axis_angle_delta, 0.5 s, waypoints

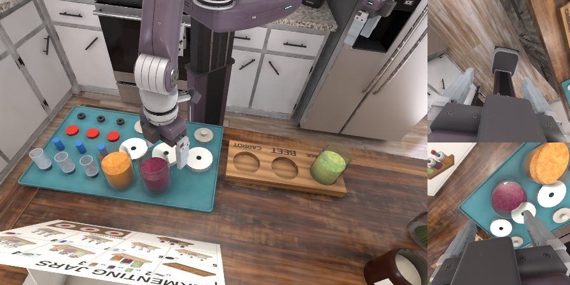R 325 -541 158, 1 0 -100, -97 -24 -1, 94. L 385 151 300, 0 0 -100, 0 -100 0, 94. Base. Camera 664 -715 641, -46 45 -76, 63 77 8

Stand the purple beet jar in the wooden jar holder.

right position: -2.0 -3.0 -0.4; rotation: -0.08 0.08 -0.99 6.2
left position: 0.0 0.0 0.0
base: 0.0 0.0 0.0
